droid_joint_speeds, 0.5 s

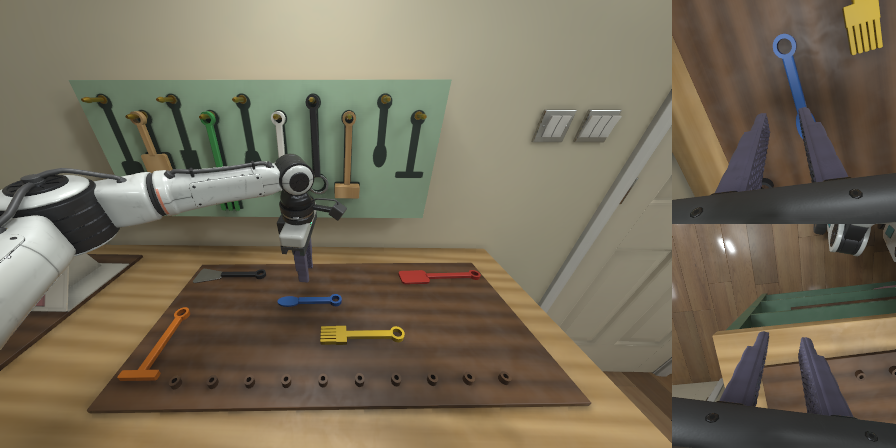R joints 105 74 -82 121 -75 107 49, 350 -331 181, 0 0 -100, 0 100 0, 34. L joints 101 38 -97 86 91 -87 -33, 555 217 115, 14 4 -99, -98 -16 -15, 34. Torso joints 312. Base. Head 16 29. Camera 157 25 488, 84 24 -48, 27 -96 0

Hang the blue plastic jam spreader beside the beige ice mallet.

[0.00, 0.00, 0.00, 0.00, 0.00, 0.00, 0.00, 0.74, -0.16, -0.12, 0.00, -0.26, 0.13, -0.04, 0.08, 0.74, 0.000, 0.000, 0.000, 0.000, 0.00, 0.00]
